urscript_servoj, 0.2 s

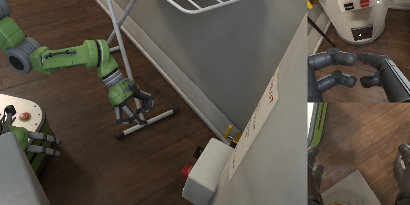R joints 1 -39 53 109 143 146 112, 367 -120 469, 16 33 -93, 93 27 26, 126, tips 18 -74 147, 18 74 147, -18 74 147, -18 -74 147. L joints -10 6 20 93 35 -85 92, 655 50 500, 68 -30 -67, -50 -86 -13, 0, tips 0 0 147, 18 -11 108, -18 -11 108, -18 11 108. Torso joints 267. Camera 755 -485 1206, -9 66 -75, 97 22 7
servoj([0.0261, -0.6841, 0.9265, 1.9000, 2.4930, 2.5457, 1.9521]) # right
rq_move(0) # right
set_thumb([0.018, -0.074, 0.147]) # right
set_index([0.018, 0.074, 0.147]) # right
set_middle([-0.018, 0.074, 0.147]) # right
set_ring([-0.018, -0.074, 0.147]) # right
servoj([-0.1780, 0.1109, 0.3439, 1.6232, 0.6137, -1.4866, 1.6121]) # left
rq_move(255) # left
set_thumb([0.000, 0.000, 0.147]) # left
set_index([0.018, -0.011, 0.108]) # left
set_middle([-0.018, -0.011, 0.108]) # left
set_ring([-0.018, 0.011, 0.108]) # left
set_torso([0.267])

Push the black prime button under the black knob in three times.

servoj([0.0267, -0.6842, 0.9262, 1.9000, 2.4938, 2.5456, 1.9517]) # right
servoj([-0.1939, 0.2131, 0.2946, 1.4979, 0.5350, -1.3112, 1.6761]) # left
set_index([0.018, -0.012, 0.109]) # left
